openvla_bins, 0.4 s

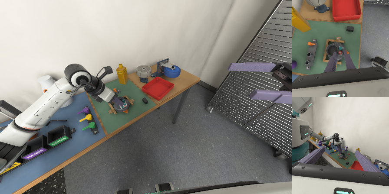R 285 -54 283, -98 -9 18, 19 -70 69, 128. L -148 30 543, 27 39 88, 79 44 -43, 28. Camera 481, 0 -70 -71

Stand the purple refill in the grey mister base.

128 128 128 128 128 128 255 127 121 122 128 127 127 57
